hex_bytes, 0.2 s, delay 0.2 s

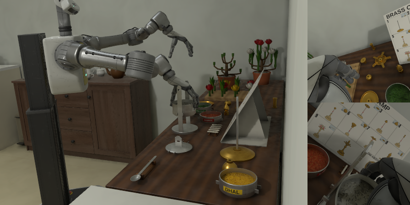R 124 400 1470, -1 100 1, 92 1 -39, 104, tips 9 -10 132, 28 112 132, 7 117 133, -13 113 129. L 143 191 1778, 0 100 0, -99 0 -17, 104, tips 9 10 133, 25 -112 135, 7 -113 135, -11 -113 131. Base. Camera 531, -2 25 97, 100 7 0

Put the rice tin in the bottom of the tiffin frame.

7FF80292980080080018E800800800800800800800800800800800800800800800800800800000800800800800800800800800800800800800800800800
